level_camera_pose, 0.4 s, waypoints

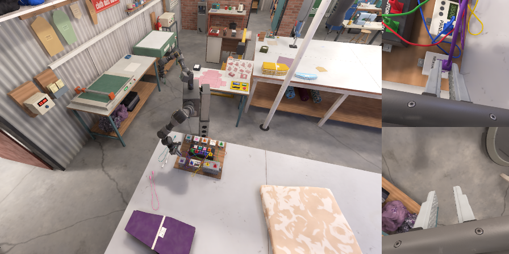R -400 1311 2003, -1 100 -1, 71 0 -71, 27. L -115 1342 836, 50 85 -14, -27 0 -96, 13. Base. Camera 2391, -1 75 66, 100 1 0
R400828751499600499571500429027 L471836459550585486473500404013 B500500500

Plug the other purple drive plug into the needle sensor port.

R400828750 L472851459556581484473500404000
